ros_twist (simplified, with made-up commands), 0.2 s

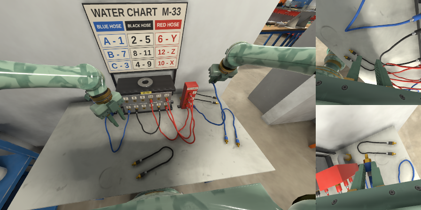R 596 -380 224, 43 -8 -90, -18 -98 0, 14. L 413 129 184, -19 -22 -96, 76 -65 0, 32. Base. Camera 134 -10 580, 66 -8 -75, -12 -99 0

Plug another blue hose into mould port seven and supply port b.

right_twist: {linear: {x: 0.072, y: 0.022, z: 0.298}, angular: {x: 0.02, y: 0.22, z: 0.16}}
right_gripper: {position: 0.000}
left_twist: {linear: {x: -0.013, y: -0.025, z: -0.032}, angular: {x: -0.16, y: 0.15, z: -0.03}}
left_gripper: {position: 0.032}
cmd_vel: {linear: {x: 0.000, y: 0.000}, angular: {z: 0.00}}
